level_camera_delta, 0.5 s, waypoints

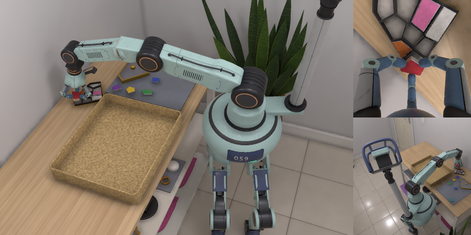R -491 1202 1359, -16 98 8, 7 10 -99, 32, tips 0 -23 132, 21 12 132, -22 12 133. Base. Camera 1241, -3 71 71, 100 4 0

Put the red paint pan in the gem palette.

R503515500500500500485t500506497i486497492m517493489 B500500500
